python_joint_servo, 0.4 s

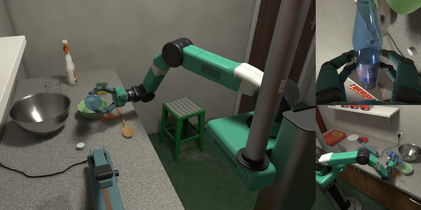R joints -30 75 75 111 84 54, 510 534 151, -15 99 8, -46 0 -89, 54, tips 18 -36 146, 18 34 146, -18 34 146, -18 -36 146. Torso joints 934. Camera -466 581 710, 80 -28 -52, -33 -94 0
arm.servo_j([-0.530, 1.315, 1.312, 1.937, 1.458, 0.949])
arm.gripper.move(0.054)
arm.move_thumb(0.018, -0.036, 0.146)
arm.move_index(0.018, 0.034, 0.146)
arm.move_middle(-0.018, 0.034, 0.146)
arm.move_ring(-0.018, -0.036, 0.146)
torso.move(0.934)

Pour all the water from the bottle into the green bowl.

arm.servo_j([-0.523, 1.312, 1.288, 1.940, 1.458, 1.062])
arm.gripper.move(0.039)
arm.move_thumb(0.018, -0.018, 0.142)
arm.move_index(0.018, 0.007, 0.139)
arm.move_middle(-0.018, 0.007, 0.139)
arm.move_ring(-0.018, -0.009, 0.139)
